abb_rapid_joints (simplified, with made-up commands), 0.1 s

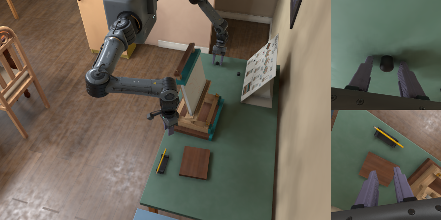R joints 102 91 -112 114 -82 -4 70, 329 -501 318, -1 0 -100, -67 74 0, 30. L joints 58 44 -118 49 -29 32 18, 448 420 19, 0 -38 -93, 100 -1 0, 48. Torso joints 575. Base. Camera 574 -1334 1464, -20 63 -75, 96 27 -2
T_ROB_R: MoveAbsJ [101.9,91.4,-111.6,113.9,-81.5,-4.0,70.2], v10, fine, tool0;
T_ROB_R: g_MoveTo 30.2;
T_ROB_L: MoveAbsJ [58.3,44.3,-118.2,49.1,-28.9,32.3,18.5], v10, fine, tool0;
T_ROB_L: g_MoveTo 47.8;
Set_torso [574.6];
Set_base [0.0,0.0,0.0];

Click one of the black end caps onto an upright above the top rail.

T_ROB_L: MoveAbsJ [58.3,44.3,-118.2,49.0,-28.9,32.3,18.4], v10, fine, tool0;
T_ROB_L: g_MoveTo 7.8;
Set_base [0.0,-0.1,0.0];
